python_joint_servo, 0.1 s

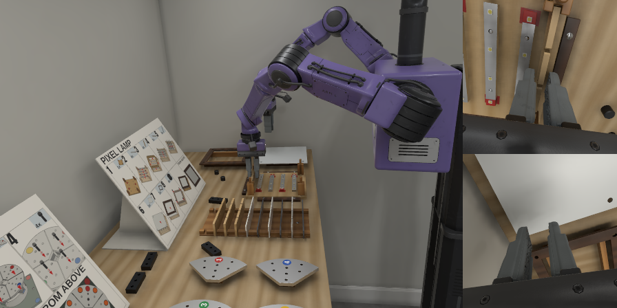R joints 143 19 0 94 -5 -58 18, 531 -341 131, 0 0 -100, 0 100 0, 23. L joints 116 -9 40 74 -23 -63 -10, 518 -37 50, 0 0 -100, 99 17 0, 15. Torso joints 778. Base. Camera 169 1060 531, 34 -88 -33, -94 -33 -8
right.servo_j([2.502, 0.335, 0.007, 1.643, -0.089, -1.007, 0.306])
right.gripper.move(0.023)
left.servo_j([2.026, -0.165, 0.692, 1.287, -0.396, -1.107, -0.171])
left.gripper.move(0.015)
torso.move(0.778)
base.move(0.000, 0.000, 0.000)

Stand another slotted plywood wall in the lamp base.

left.servo_j([2.035, -0.162, 0.697, 1.291, -0.390, -1.115, -0.169])
